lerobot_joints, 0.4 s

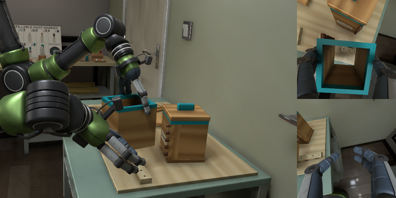R joints 23 -11 123 57 -88 54, 518 -250 973, 76 7 -64, 9 -100 0, 36, tips 0 -27 146, 12 26 147, -12 26 147. L joints -20 12 116 20 -89 132, 551 43 1010, 27 11 -96, 37 -93 0, 121, tips 0 68 146, 12 -70 147, -12 -70 146. Torso joints 661. Base. Camera 446 -879 1296, 15 95 -28, 99 -13 6
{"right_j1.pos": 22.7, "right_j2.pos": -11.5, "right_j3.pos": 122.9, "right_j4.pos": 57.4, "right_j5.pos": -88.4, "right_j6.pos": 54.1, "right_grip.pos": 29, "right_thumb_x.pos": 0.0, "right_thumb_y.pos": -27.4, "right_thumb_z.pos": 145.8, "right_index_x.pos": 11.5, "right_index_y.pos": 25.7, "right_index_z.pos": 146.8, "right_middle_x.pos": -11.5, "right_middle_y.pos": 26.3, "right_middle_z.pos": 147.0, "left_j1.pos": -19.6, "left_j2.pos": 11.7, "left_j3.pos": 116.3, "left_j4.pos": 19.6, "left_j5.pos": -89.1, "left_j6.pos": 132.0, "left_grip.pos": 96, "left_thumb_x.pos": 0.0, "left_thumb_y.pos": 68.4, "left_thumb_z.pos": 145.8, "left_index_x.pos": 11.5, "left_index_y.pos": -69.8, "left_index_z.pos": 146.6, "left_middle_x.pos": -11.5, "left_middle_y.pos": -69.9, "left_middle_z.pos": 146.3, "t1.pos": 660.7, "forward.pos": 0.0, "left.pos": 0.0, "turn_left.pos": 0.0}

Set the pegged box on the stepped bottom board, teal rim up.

{"right_j1.pos": 22.7, "right_j2.pos": -11.5, "right_j3.pos": 122.9, "right_j4.pos": 57.4, "right_j5.pos": -88.4, "right_j6.pos": 54.1, "right_grip.pos": 29, "right_thumb_x.pos": 0.0, "right_thumb_y.pos": -27.2, "right_thumb_z.pos": 146.0, "right_index_x.pos": 11.5, "right_index_y.pos": 25.8, "right_index_z.pos": 146.7, "right_middle_x.pos": -11.5, "right_middle_y.pos": 26.4, "right_middle_z.pos": 147.0, "left_j1.pos": -16.7, "left_j2.pos": 10.9, "left_j3.pos": 117.8, "left_j4.pos": 21.1, "left_j5.pos": -90.4, "left_j6.pos": 130.5, "left_grip.pos": 84, "left_thumb_x.pos": 0.0, "left_thumb_y.pos": 38.9, "left_thumb_z.pos": 149.9, "left_index_x.pos": 11.5, "left_index_y.pos": -40.8, "left_index_z.pos": 151.6, "left_middle_x.pos": -11.5, "left_middle_y.pos": -42.2, "left_middle_z.pos": 151.2, "t1.pos": 660.8, "forward.pos": 0.2, "left.pos": -0.1, "turn_left.pos": 0.0}
